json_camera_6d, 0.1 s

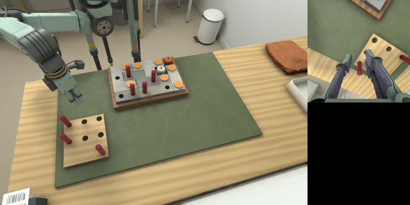R -298 -18 652, -2 52 86, 70 62 -36, 33. Base. Camera 701, 3 -53 -85
{"arm": {"position": [-0.298, -0.018, 0.652], "rotation": [0.716, -0.589, 0.374, 0.697, 0.621, -0.357], "gripper": 0.033}, "base": [0.000, 0.000, 0.000]}

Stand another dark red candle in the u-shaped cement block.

{"arm": {"position": [-0.332, 0.016, 0.639], "rotation": [0.716, -0.584, 0.383, 0.698, 0.620, -0.359], "gripper": 0.033}, "base": [0.000, 0.000, 0.000]}
